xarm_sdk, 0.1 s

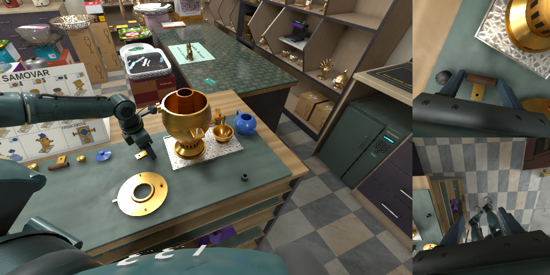R 335 -288 311, -1 0 -100, -57 -82 0, 72. L 451 414 28, 15 -7 -99, -49 -87 -1, 71. Base. Head 23 44. Camera 105 32 544, 66 28 -70, 39 -92 0
right.set_servo_cartesian([335.3, -288.3, 311.5, 179.8, 0.3, -34.5])
right.set_gripper_position(555)
left.set_servo_cartesian([451.4, 414.4, 28.1, -179.3, -9.8, -29.6])
left.set_gripper_position(546)
base.move(0.0, 0.0, 0.0)
head.move(23.2, 44.0)

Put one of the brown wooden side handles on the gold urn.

right.set_servo_cartesian([335.4, -288.3, 311.4, 179.8, 0.3, -34.5])
left.set_gripper_position(237)
base.move(-0.1, 0.1, 0.0)
